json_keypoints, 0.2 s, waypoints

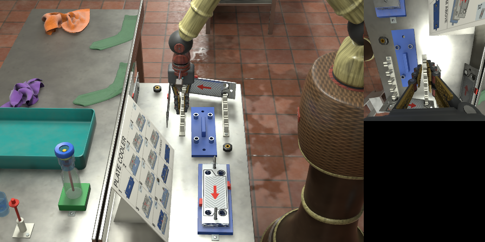R 632 7 983, 0 1 -100, 100 7 0, 14. Base. Camera 467 1456 2160, 9 -76 -65, -99 -10 -1
{"arm": {"points": [632.1, 6.0, 1103.4, 615.0, 6.0, 983.4, 648.6, 8.2, 983.4]}, "base": [0.0, 0.0, 0.000]}

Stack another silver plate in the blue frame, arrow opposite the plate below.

{"arm": {"points": [661.8, -59.2, 1102.5, 645.2, -60.3, 982.5, 678.7, -58.1, 982.5]}, "base": [-0.1, 0.0, 0.000]}
